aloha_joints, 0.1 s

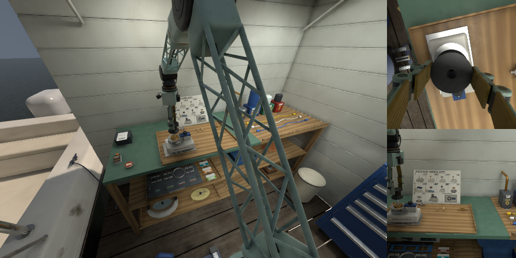R joints -4 35 88 0 57 114, 859 60 247, 0 0 -100, 94 -34 0, 78. Torso joints 153. Base. Camera 64 181 722, 79 -27 -55, -33 -94 0
[-0.072, 0.616, 1.535, 0.000, 0.989, 1.991, 0.44, 0.153, 0.000, 0.000, 0.000]

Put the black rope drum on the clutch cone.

[-0.072, 0.635, 1.558, 0.001, 0.946, 1.991, 0.37, 0.153, 0.000, 0.000, 0.000]
